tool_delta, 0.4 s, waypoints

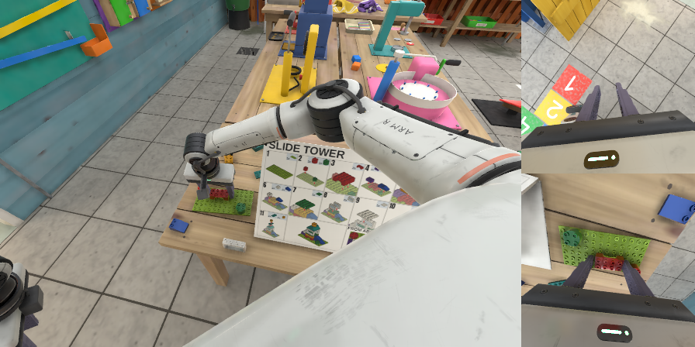R -137 586 403, 2 98 21, -100 0 10, 70. L -457 522 18, -34 92 -20, -52 0 86, 37. Base. Head -29 50. Camera 611, 0 77 64, 100 0 0

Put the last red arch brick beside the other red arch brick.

R459497477506502530507 L500500500500500500500 B500500500
